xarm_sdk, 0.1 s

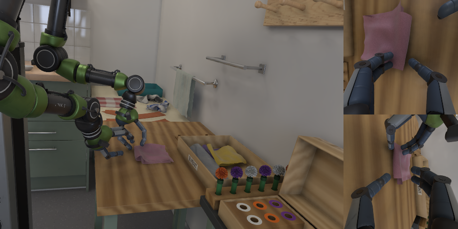R 283 -9 59, 76 46 -45, 50 3 86, 43, tips 0 -31 145, 12 30 147, -12 30 147. L 334 83 27, 32 -33 -89, -94 0 -34, 32, tips 0 25 146, 12 -24 147, -12 -24 147. Camera 199 -919 455, 25 93 -28, 97 -23 10
right.set_servo_cartesian([282.7, -9.2, 59.3, 117.7, -12.3, 115.0])
right.set_gripper_position(293)
right.move_thumb(0.0, -30.7, 145.4)
right.move_index(11.5, 29.8, 146.7)
right.move_middle(-11.5, 29.9, 146.8)
left.set_servo_cartesian([334.1, 83.5, 26.7, -159.0, -17.9, -96.7])
left.set_gripper_position(216)
left.move_thumb(0.0, 25.2, 145.7)
left.move_index(11.5, -24.0, 146.8)
left.move_middle(-11.5, -24.0, 146.6)

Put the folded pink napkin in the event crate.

right.set_servo_cartesian([282.9, -9.2, 59.2, 117.7, -12.3, 115.0])
right.set_gripper_position(296)
right.move_thumb(0.0, -30.8, 145.4)
right.move_index(11.5, 29.3, 146.6)
right.move_middle(-11.5, 29.3, 146.8)
left.set_servo_cartesian([334.4, 83.3, 25.3, -159.0, -17.9, -96.7])
left.set_gripper_position(194)
left.move_thumb(0.0, 22.2, 144.7)
left.move_index(11.5, -22.0, 145.8)
left.move_middle(-11.5, -22.0, 145.6)
